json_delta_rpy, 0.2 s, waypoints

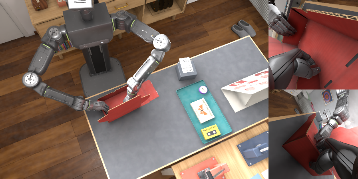R 535 -58 43, 36 19 -91, -9 98 17, 14, tips 8 28 102, 17 54 104, 3 55 105, -11 55 102, -23 55 92. L 542 131 16, 33 33 -89, -23 94 26, 0, tips 21 -35 104, 17 -45 101, 4 -37 90, -10 -81 104, -24 -87 86. Base. Camera 961 -17 1440, -34 13 -93, 29 96 3

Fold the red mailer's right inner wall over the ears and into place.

{"right": {"position": {"x": 1.6, "y": 2.2, "z": -8.8}, "rotation": {"roll": -10.1, "pitch": -0.7, "yaw": 0.0}, "grip": 0.01, "thumb": {"thumb_x": 9.2, "thumb_y": 30.6, "thumb_z": -15.4}, "index": {"index_x": -0.1, "index_y": -13.0, "index_z": -5.0}, "middle": {"middle_x": 0.6, "middle_y": -11.1, "middle_z": -4.3}, "ring": {"ring_x": 0.5, "ring_y": -6.3, "ring_z": -2.0}, "little": {"little_x": 0.0, "little_y": -1.7, "little_z": -0.5}}, "left": {"position": {"x": 0.3, "y": -0.1, "z": -6.9}, "rotation": {"roll": -0.4, "pitch": -0.1, "yaw": 0.0}, "thumb": {"thumb_x": -1.6, "thumb_y": -29.0, "thumb_z": -16.5}, "index": {"index_x": -0.7, "index_y": 8.4, "index_z": -3.9}, "middle": {"middle_x": -2.3, "middle_y": 6.3, "middle_z": -6.8}, "ring": {"ring_x": -0.1, "ring_y": -9.7, "ring_z": -2.1}, "little": {"little_x": 0.1, "little_y": -0.1, "little_z": -0.3}}, "base": {"forward": 0.0, "left": -0.1, "turn_left": 0.0}}
